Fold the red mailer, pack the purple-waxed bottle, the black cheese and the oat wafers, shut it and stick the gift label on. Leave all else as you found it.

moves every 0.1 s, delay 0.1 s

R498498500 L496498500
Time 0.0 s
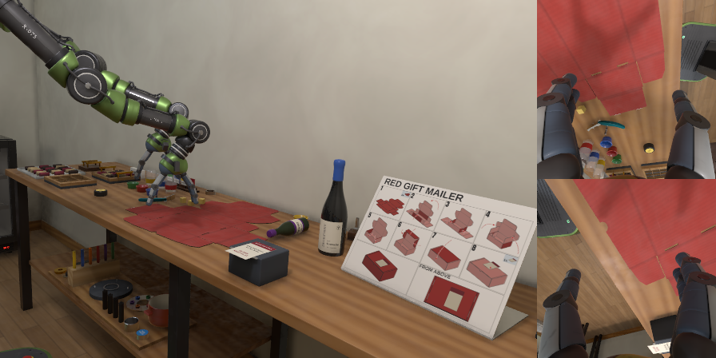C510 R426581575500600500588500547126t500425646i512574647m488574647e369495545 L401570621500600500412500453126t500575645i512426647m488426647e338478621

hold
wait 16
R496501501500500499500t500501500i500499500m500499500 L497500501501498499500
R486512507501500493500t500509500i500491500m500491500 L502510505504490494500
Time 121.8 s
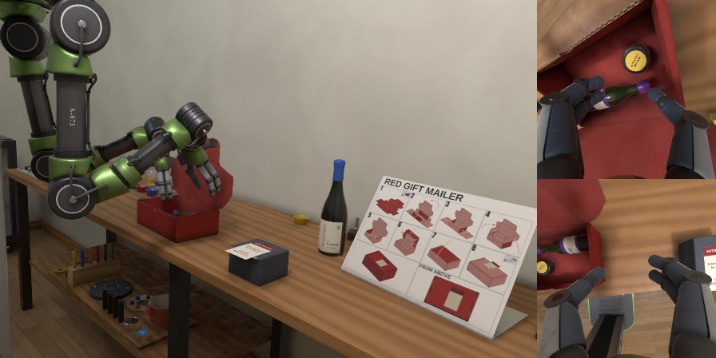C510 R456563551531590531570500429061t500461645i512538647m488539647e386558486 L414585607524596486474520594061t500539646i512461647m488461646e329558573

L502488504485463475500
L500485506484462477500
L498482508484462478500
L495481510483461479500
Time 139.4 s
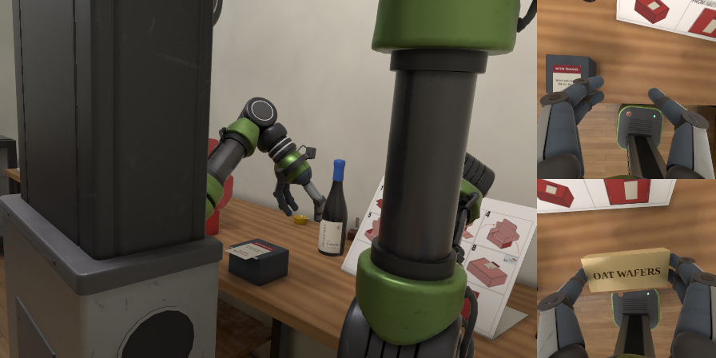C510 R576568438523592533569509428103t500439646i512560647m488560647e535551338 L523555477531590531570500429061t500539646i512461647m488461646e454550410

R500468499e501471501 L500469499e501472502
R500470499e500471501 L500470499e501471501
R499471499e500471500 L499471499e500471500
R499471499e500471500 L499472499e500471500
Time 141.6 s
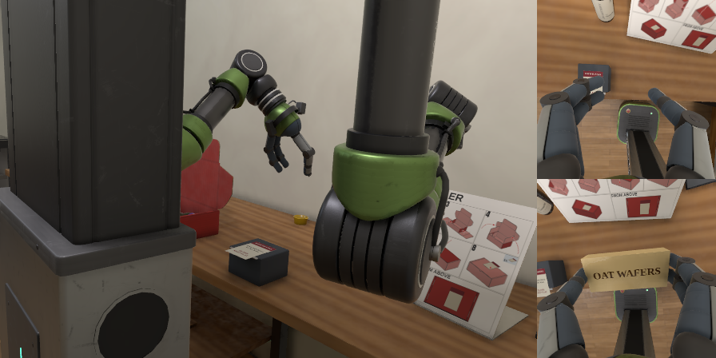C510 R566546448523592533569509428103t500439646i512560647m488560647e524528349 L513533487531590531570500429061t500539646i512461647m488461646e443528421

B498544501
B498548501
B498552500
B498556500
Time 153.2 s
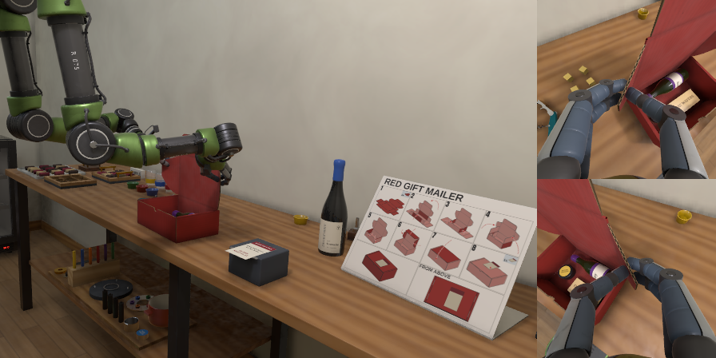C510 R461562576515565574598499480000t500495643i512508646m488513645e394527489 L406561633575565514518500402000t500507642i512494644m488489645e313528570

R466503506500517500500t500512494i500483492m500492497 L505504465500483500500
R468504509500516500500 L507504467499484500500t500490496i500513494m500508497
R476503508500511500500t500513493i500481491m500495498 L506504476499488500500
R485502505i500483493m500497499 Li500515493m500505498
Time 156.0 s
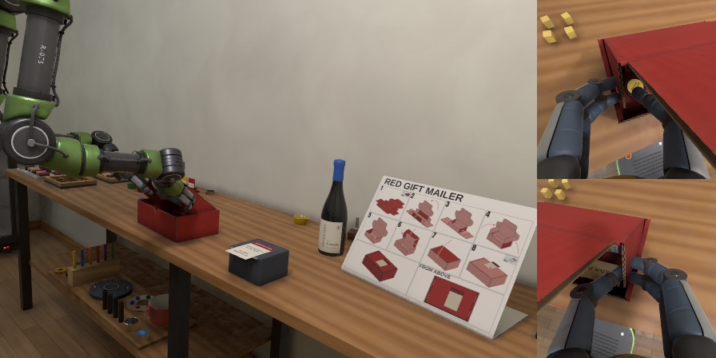C510 R437583568532569565590500456000t500494644i512512646m488509645e370526471 L397583609566569530541500409021t500518645i512478646m488483646e294526548

L498499499t500502501m500498500
L488494494i500500501
L476488490499498502500i500502500
L467482496495493508500i500505500
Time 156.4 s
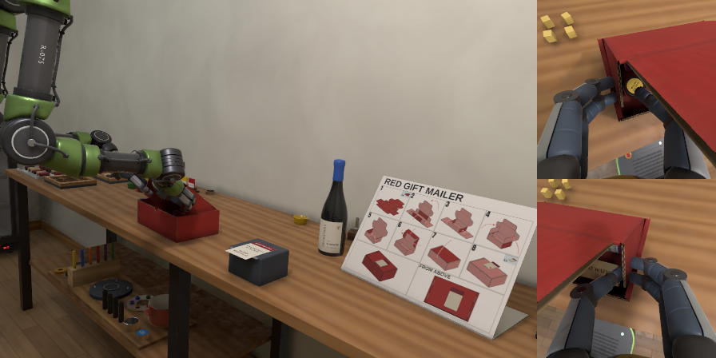C510 R437583568532569565590500456000t500494644i512512646m488509645e370526471 L395582607565570530541500409024t500520646i512476647m488481646e292525546

L464478505491488515500t500496500m500504500
Ri500477490 L468470515488483521500t500495500i500506500
L473462519486481523500t500495500i500506500m500504500
L481448517486481522500t500495500i500506500m500505500
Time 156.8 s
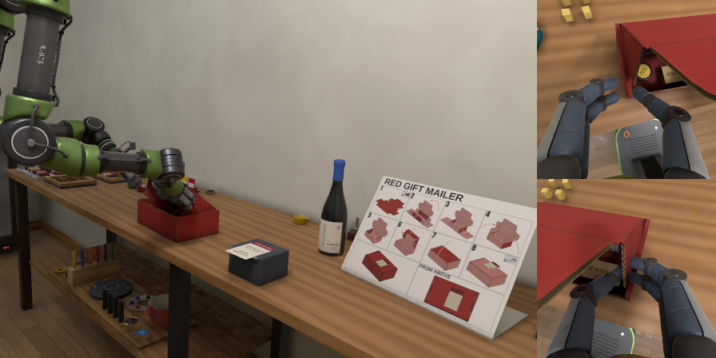C510 R437583568532569565590500456000t500494644i512512646m488509645e370526471 L385575609551581530552499414016t500516646i512482647m488484646e291524543

L489438510487484519500t500496500i500506500
L505437498488491515500t500497500i500506500m500505500
L521445485490501511500t500495498i500504498m500503499
L539461473491512507500t500499500i500502500m500502500
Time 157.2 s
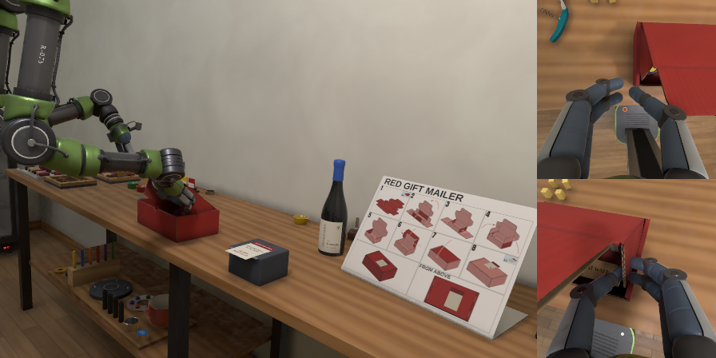C510 R437583568532569565590500456000t500494644i512512646m488509645e370526471 L383556611528593522564499423004t500511645i512489647m488489646e298527553

L550476464492519503500i500501500
Rt500514493m500501500 L554489457493520501500
L553497452495518499500
L548503449497512499500
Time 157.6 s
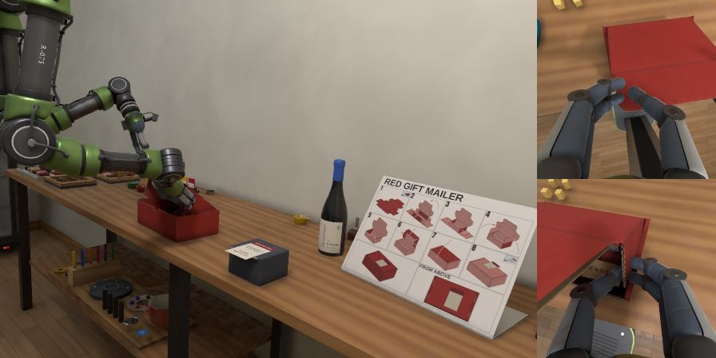C510 R437583568532569565590500456000t500494644i512511646m488509645e370526471 L400550599528595510548495413004t500511646i512490647m488490646e309528563

Rt500513494m500492496 L541508448
L526513457
Rt500514493i500476489 L511517468
Ri500477489m500496498 L501514482499500499500
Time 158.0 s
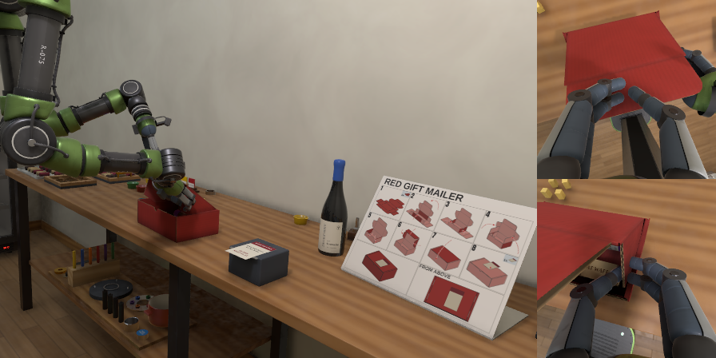C510 R437583568532569565590500456000t500493645i512511646m488507644e370526471 L410553586529595507543494410004t500511646i512490646m488490646e312528564

hold
hold
hold
hold
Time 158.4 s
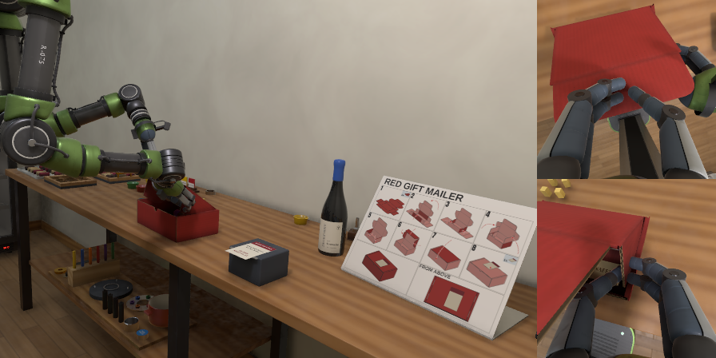C510 R437583568532570565590500456000t500493645i512511646m488507644e370526471 L410555583530595507543493410004t500511646i512490646m488489647e310528563

Rt500511494i500483492m500497498 L499501499
Rt500504498i500494498m500499499 Lm500502500
Rt500499500i500501500m500501500
Rt500498500i500502500m500502500
Rt500497500i500503500m500504501
Rt500496500i500503500m500504501
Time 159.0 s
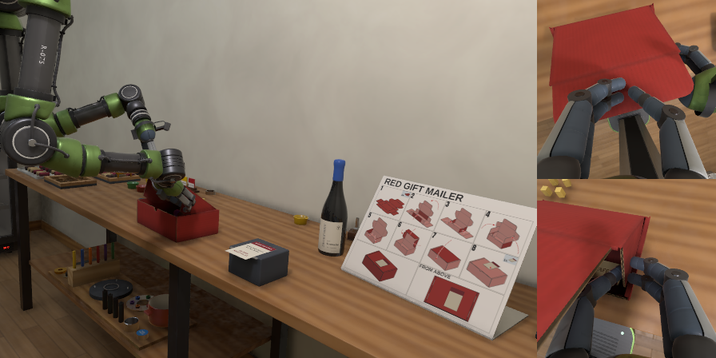C510 R437583568531570565590500457003t500491645i512513646m488508644e370526471 L410555582530595506543493410004t500511646i512490646m488490647e309528563

Rt500491500i500507500m500509502
Rt500492500i500507500
Rt500494500i500503500
Rm500503501
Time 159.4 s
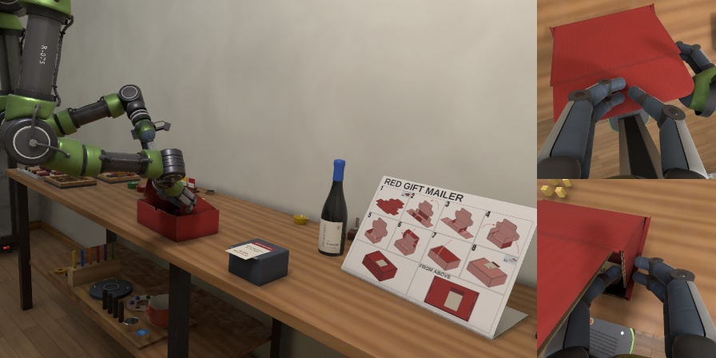C510 R437583569531570565590500457019t500482645i512520646m488516645e370526471 L410555583530595506543493410003t500511646i512490646m488490647e309528563

R498498498m500502501
R493494489
R489489479499501500500
R492484470494505504500
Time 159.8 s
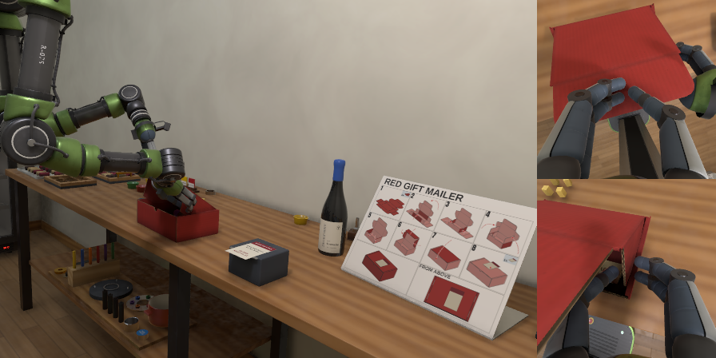C510 R436582567531570565590500457021t500481645i512519646m488518646e370526471 L410556583530595506543493410003t500511646i512490646m488491647e309528563

R500480467488510507500 L498501498500501500500
R510479467482514511500 L493511494500507498500
R518479471479517513500t500495500i500504500m500505500 L487522489499514496500
R525476483479517514500t500486500i500513500m500514500 L482534485499520493500
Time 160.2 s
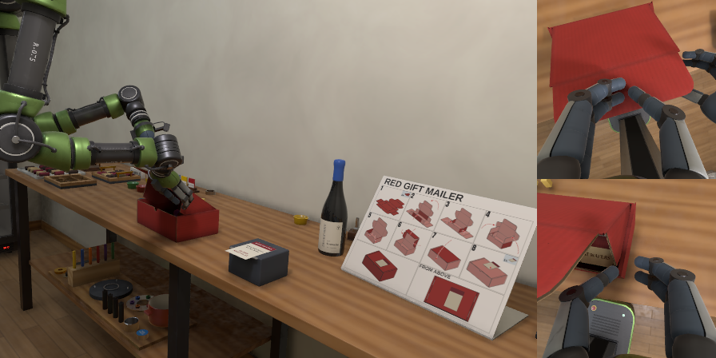C510 R436577557531580552586501448021t500480645i512519646m488519646e364525468 L409557582531595505540492409003t500511646i512490646m488491647e309528563

R529472495480516514500t500481500i500518500m500519500 L480542484499524491500
R532468509482514514500t500483500 L479550483499524491500
R533470517483513515500 L482551486500523491500m500500499
R534478528485510514500t500497500m500503500 L486551489500518493500m500499500
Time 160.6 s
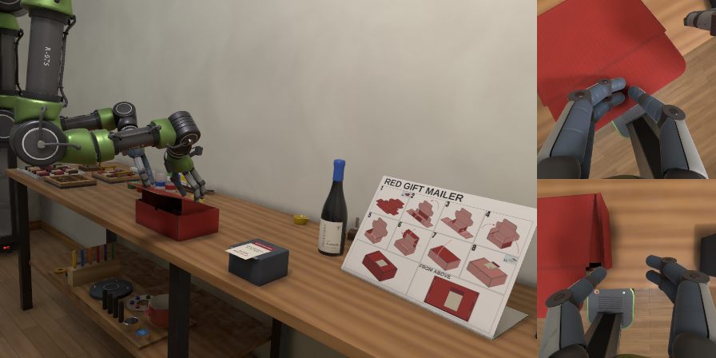C510 R447568556523594526575500433059t500461645i512537646m488537646e378528478 L403572576540591495513489401003t500511646i512490646m488491646e301528559

R534487538487507512500 L489549491500514495500m500499500
R532496546490504510500 L492546494500508497500
R530501550492502508500 L494542495
R525505553493501507500 L494539495
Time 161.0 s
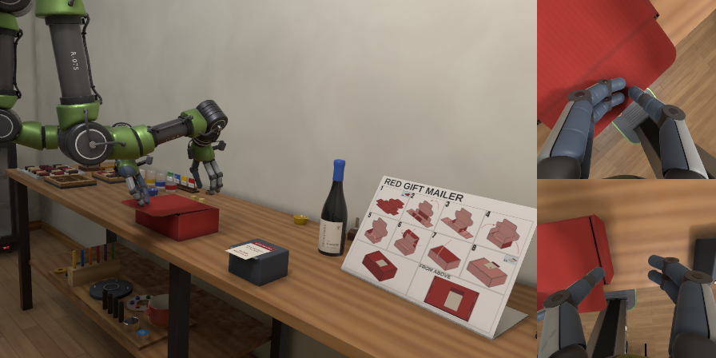C510 R457566568513598513570500429060t500460645i512538646m488538647e397527494 L401587574543590490500489401003t500511646i512490646m488491646e300528559

R519507554494499506500 L495537496m500499501
R509510555494497506500 L500534500m500497502
R498513555494495505500 L505527505m500495503
R488515555495494505500 L503507503500499500500
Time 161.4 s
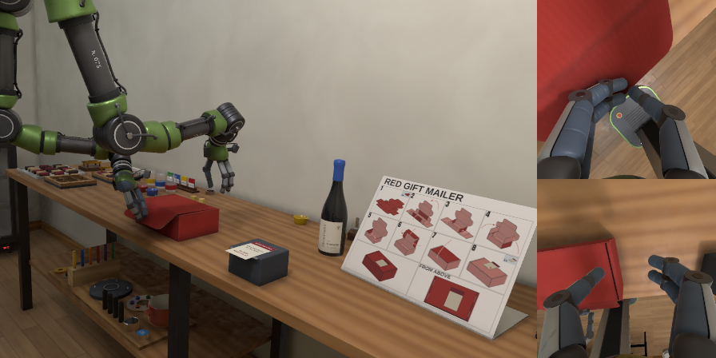C510 R461569585506600506572500430060t500460645i512538646m488538647e410521509 L401597574544589490500489401001t500511646i512494645m488492646e301528559

R482516554495494505500 L499485499500498501500i500496502m500496502
R478517553496493505500 L499466499500496501500i500494503
R477517552496493505500 L502453501500495502500i500495502m500496501
R477519548496493505500 L505447504500491503500i500499500
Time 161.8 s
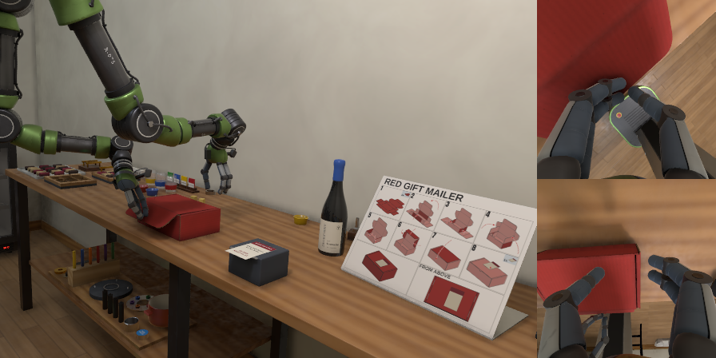C510 R456574600501600500576500435060t500460645i512538646m488538647e414516519 L401592574543590491502489401004t500511646i512490647m488490647e300528559

R478522543496494504500 L507446505500489505500m500498500
R481526529497496503500 L505450501500487505500m500500499
R485531514 L500457494500489504500m500502500
R489533502 L490473481501497499500m500502500
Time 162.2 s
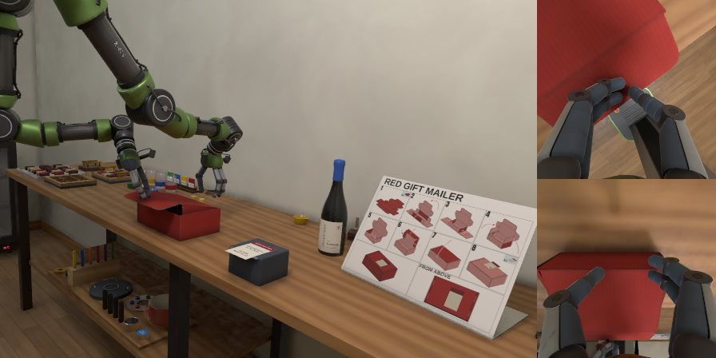C510 R449583613496600496580500440060t500460645i512538646m488538647e419505535 L402575575539592496516489402005t500511646i512490647m488488647e299528559

R491533495 L481491469502506495500
R492528492 L473504460503513492500
R492522491 L472510458503516491500
R493514493 L479508469503512493500
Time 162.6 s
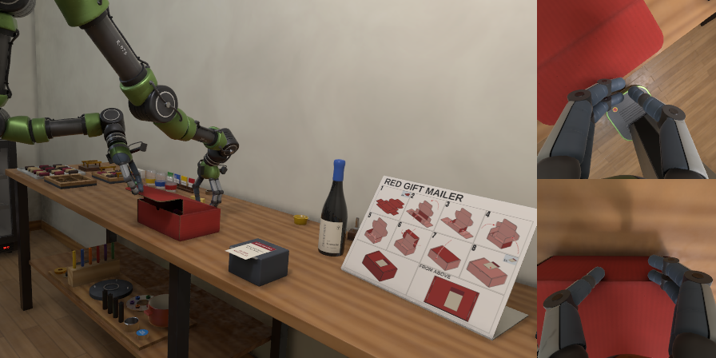C510 R447591612496600496580500440060t500460645i512538646m488538646e419504536 L397573566543590496509491401004t500511646i512490647m488490647e292526557

L488505482
L495502492501503498500
hold
hold
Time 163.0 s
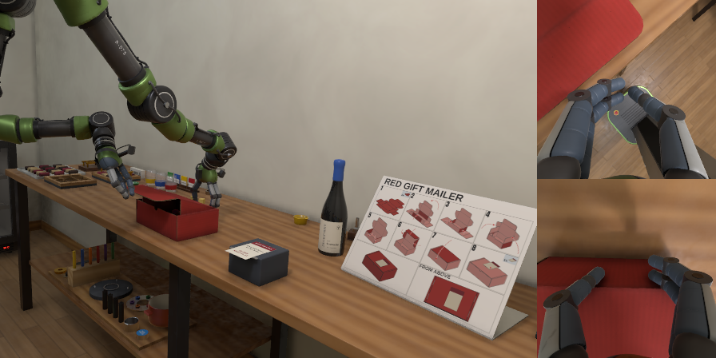C510 R446594612497600496580500440060t500460645i512538646m488538646e419504536 L393574560547588494500493400004t500511646i512490647m488490647e285525555

hold
Rt500501500 L499499499
hold
Rt500501500
Rt500501501 L499499499
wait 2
R495500501500499500500 L500506505499499500500
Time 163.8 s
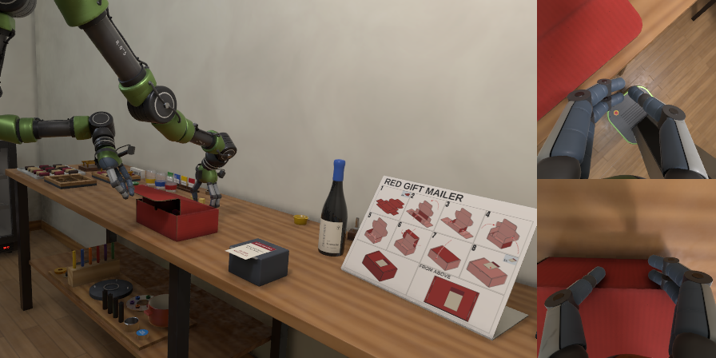C510 R446594612496600496580500440060t500461646i512538646m488538646e419504536 L393574560547588494500493400004t500511646i512490647m488490647e284525555

R492500505500498500500 L502511512499498500500
R489500509500497500500 L505514516499497500500
R489499510500497500500t500499500 L508512516
R492498508 L510510514
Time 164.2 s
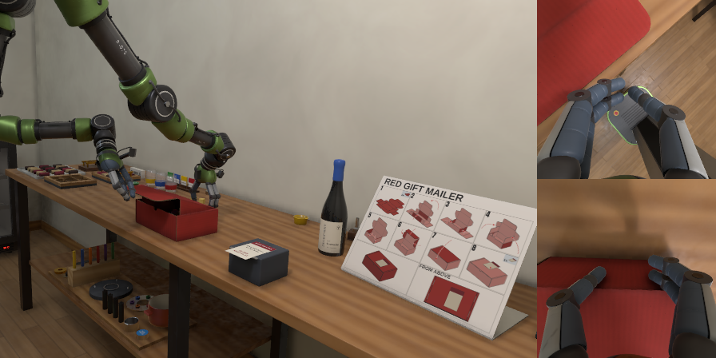C510 R444594613496600496581500441059t500462646i512538646m488539647e419503538 L394577563547588494501492400004t500511646i512490647m488490647e286525555

R495498504 L512508514500500501500
Rt500498499 L514507514499500501500
L515506515
R499499499 L516506515499500502500
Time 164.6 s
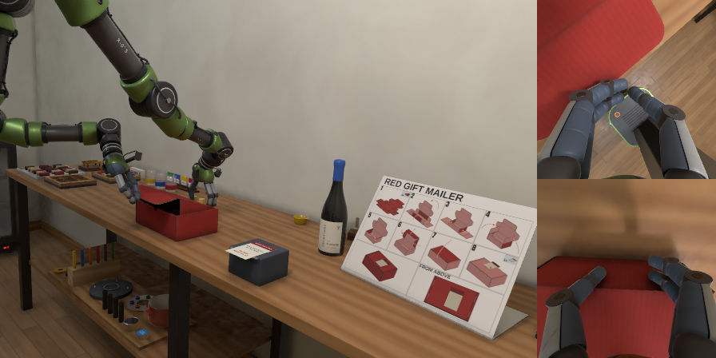C510 R442594615497600496582500443059t500462646i512538646m488538647e419501540 L397580568546588493502491400001t500511646i512496644m488490647e292527556

L516505516499500502500i500491504
L517505516498500502500i500489505
L516504516498499502500i500487505
L516504516498499502500i500486505
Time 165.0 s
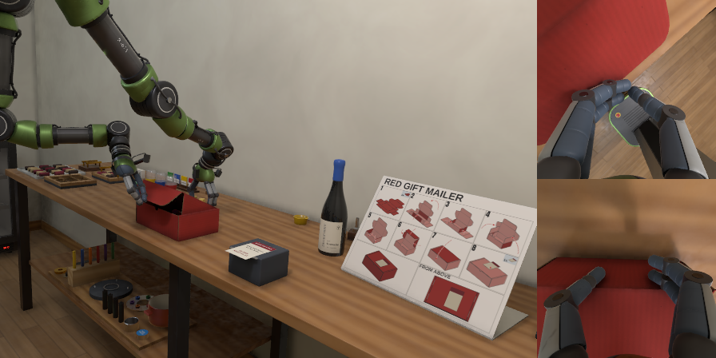C510 R443594615497600496582500443059t500461645i512538646m488538647e419501540 L401582572545589492502490401000t500511646i512497644m488490647e298527558

Rt500498500 L515505516498499503500i500486505
L515506515497500503500i500487504
L514507514497500503500i500489503
L510506510
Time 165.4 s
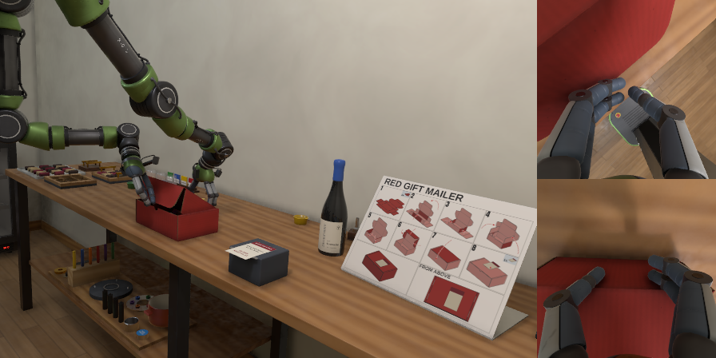C510 R442594615497600496582500442060t500461645i512538646m488538647e419501540 L407584577542590489503487401004t500511646i512489648m488490647e307528562

hold
Li500494501
Rt500499501
Li500496500
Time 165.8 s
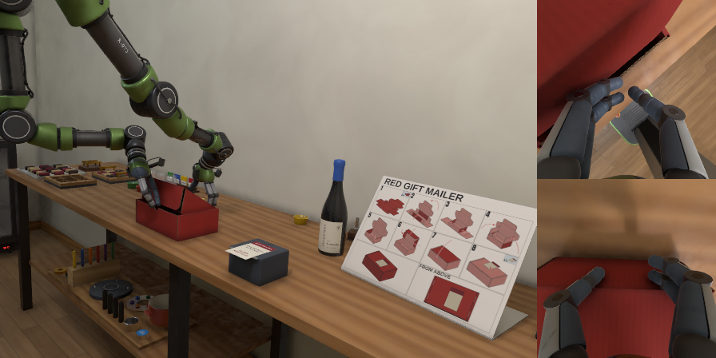C510 R442594615497600496582500442060t500461645i512538646m488538647e419501540 L409585579541591488503485401005t500511646i512487648m488490647e309528563

Rm500501500 Li500497500
hold
L501500501i500497501
R499498498 Li500497501
R500491499 L501500501i500498501
R501483500 Li500498500
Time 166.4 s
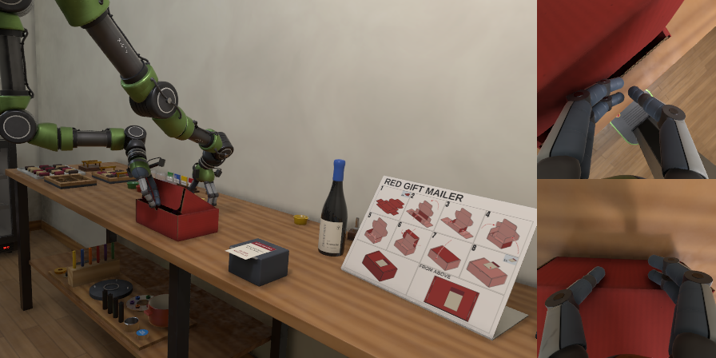C510 R442594615497600496582500442060t500460646i512538646m488538647e419501540 L409585580541591488503485401005t500511646i512488647m488490647e309528563

R498477498t500500499 Li500498500
R494475493 Li500498500
R487475487 Li500498501
R482475481m500499500 Li500498501
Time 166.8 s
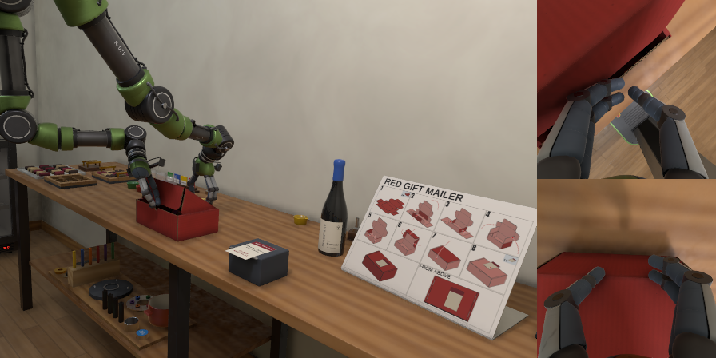C510 R442588615497600496582500443060t500461645i512538646m488539647e417505537 L409585580541591488503485401004t500511646i512489646m488490647e310528563

R477475476
R477476476 Li500499501
R481485480
R487495486 Li500499500
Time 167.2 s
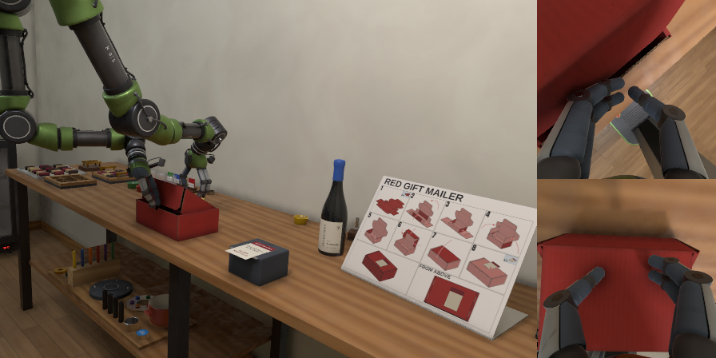C510 R436580608497600496582500443060t500460645i512538646m488538647e410514527 L409585580541591488503485401004t500511646i512489647m488490647e310528563

R492503491 Li500499500
R495506494 Li500499500
R495508494 L499499498i500499500
R494510493 L496498495
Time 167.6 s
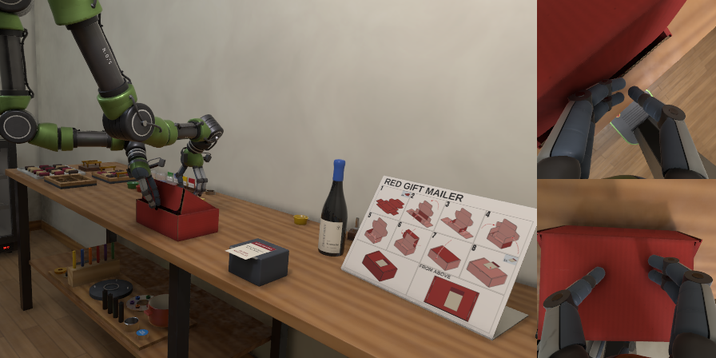C510 R433580606497600496582500443060t500461645i512538646m488538646e407516523 L409586580541591488504485401003t500511646i512491647m488490647e309528563

R494511493t500500501 L493498492
R494512493 L489497489
R495511493 L482493486
R496511494 L474487484t500504500i500495500m500496500
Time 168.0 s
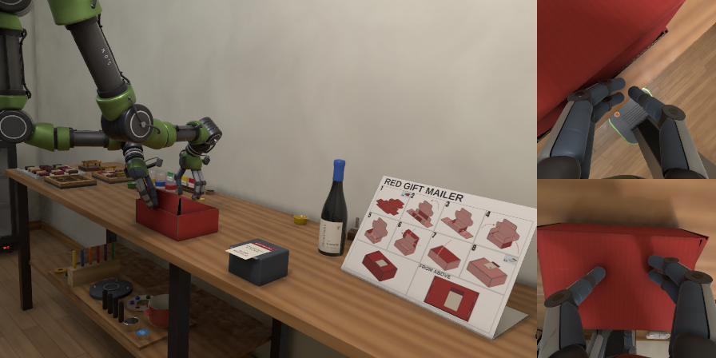C510 R432582605497600496582501443060t500461646i512538646m488538646e407517522 L407585577541590488503485401004t500511646i512490647m488490647e307528562

R496511495 L466476491t500507500i500493500m500493500
R496511495 L462465501
R496511496 L460458512i500497500
R497511496 L461457521500498501500
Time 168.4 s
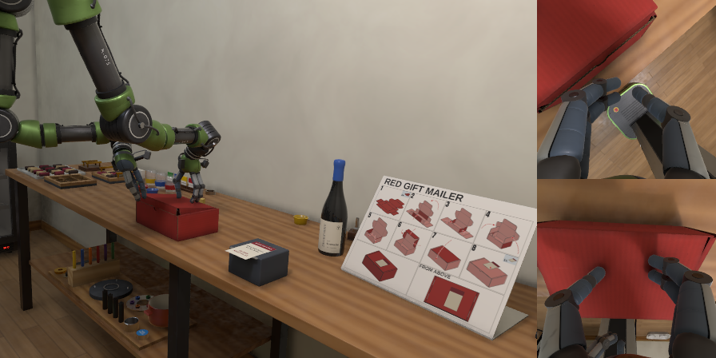C510 R431585604496600496582501443060t500461646i512538646m488538646e406518521 L397578575541590488503485401016t500517646i512483647m488484647e299527558

R498510497 L472467539501490504500
R499509498 L484480557503480507500
L491490572504472510500
R499504498t500504500i500496501m500496500 L492494579505468511500
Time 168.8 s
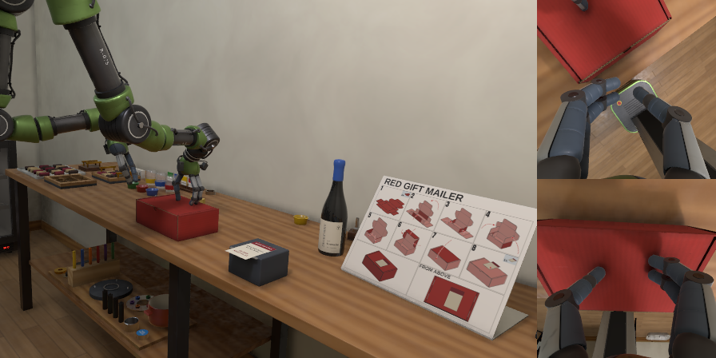C510 R431587604497600496582500443060t500461646i512538645m488538646e406518521 L388568591537593496520488403017t500518646i512483647m488483647e299527555

R500493497t500512500i500488501m500488500 L488493581504466511500
R502480493m500488500 L483492580504465510500
R507462484t500511499i500488500m500489500 L477490579503464509500
R514449472501500500500t500508500m500493500 L474490573503465508500
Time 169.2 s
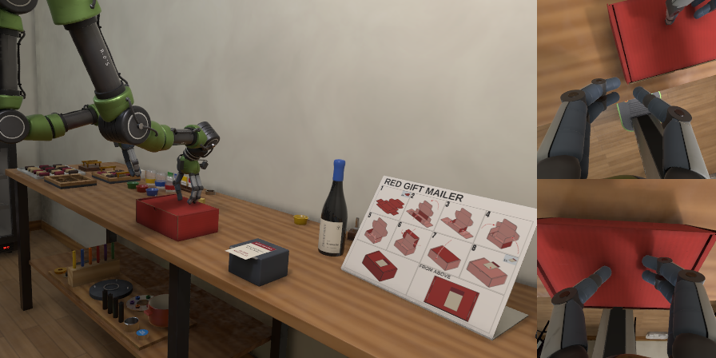C510 R431584603497600496582500443039t500471646i512528646m488527647e406518520 L384566613527596509550494414017t500518646i512483647m488483647e304528558

R524457458503502498500i500490500m500495500 L478492553502474506500
R533472447506504496500t500505500i500496500m500495500
R538485440509506494500t500505500i500495500m500495500 L494498512
R539489436510507493500t500503499i500499500m500499500
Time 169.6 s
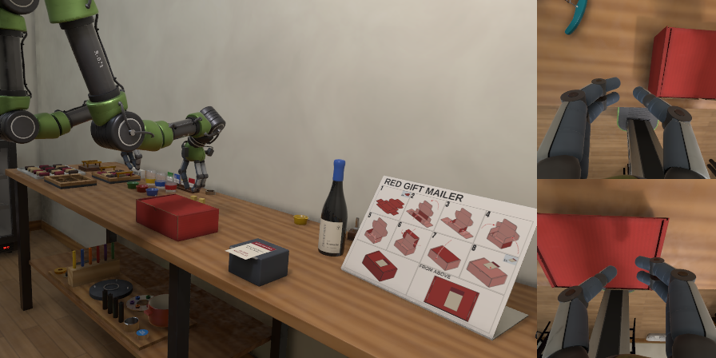C510 R441571589500600502580501440023t500480646i512520646m488520647e403523508 L377564630517597516571499430017t500518646i512483647m488483647e308528563

R534488433510507492500t500508497i500494498m500495498
R529486432510507491500t500503499i500498499m500498499
R523483431509507490500t500508497i500494498m500493498
R517481434508507489500t500512495i500491497m500490497
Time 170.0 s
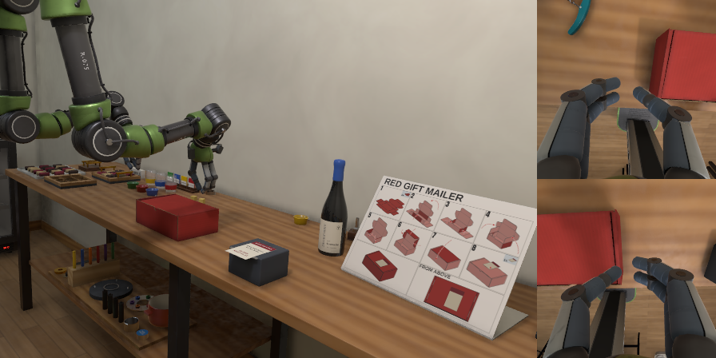C510 R451568571508599512576502435015t500485644i512516645m488517645e398526496 L377564630517597517572499430017t500518646i512483647m488483647e308528563

R510485451505506492500t500496502i500501501m500501501
hold
R502496489t500491504
R501499497500500499500
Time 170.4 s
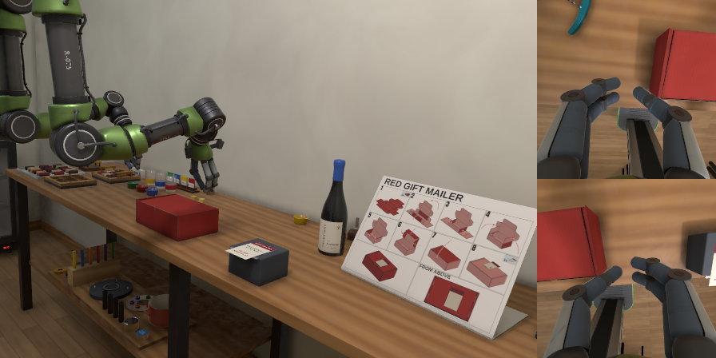C510 R454564556516597517572500431016t500483645i512516646m488516646e389528486 L377564630517597517572499430017t500518646i512483647m488483647e308528563

Ri500501501
hold
hold
hold
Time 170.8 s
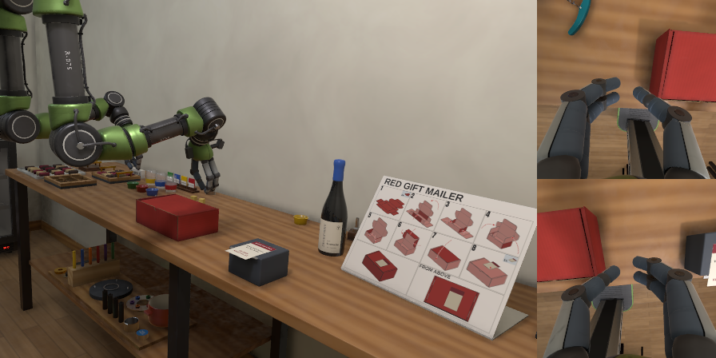C510 R455564556517597517572500431017t500482646i512517647m488517646e389528486 L377564630517597517572499430017t500518646i512483647m488483647e308528563

L499499499
R499500499
R500500499
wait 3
R515502490503497493500
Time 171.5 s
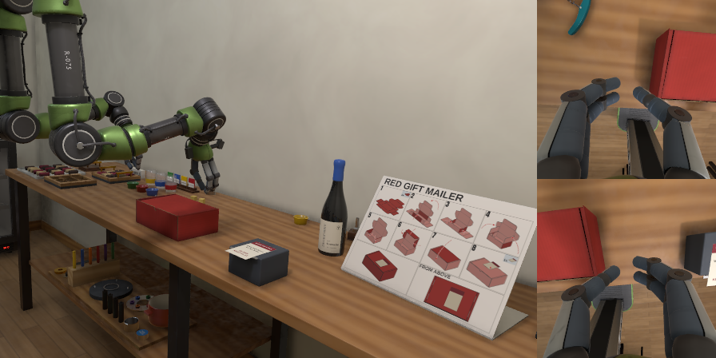C510 R455564556517597517572500431017t500482646i512517647m488517646e389528486 L377564630517597517572499430017t500518646i512483647m488483647e308528563

R531505480506494486500
R543506471509491480500
R545506467509490477500
R543505464508489475500
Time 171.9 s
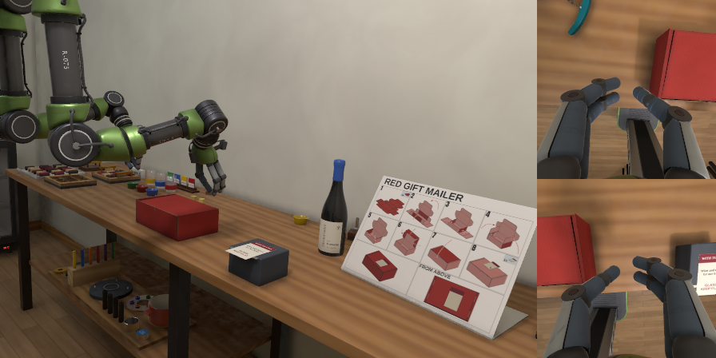C510 R462565552526594523575495434017t500482646i512517647m488517646e388528485 L377564630517597517572499430017t500518646i512483647m488483647e308528563

R541503463506489475500
R537502462505489474500
R533501461503489474500
R529500460502489474500
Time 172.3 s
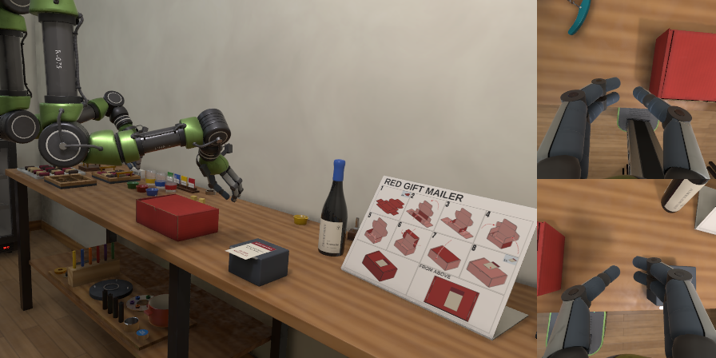C510 R477566541546582535580480443017t500482646i512517647m488517646e384528483 L377564630517597517572499430017t500518646i512483647m488483647e308528563

R525499459501488474500
R521499458499488474500
R517499457498488475500
R513499458497488475500
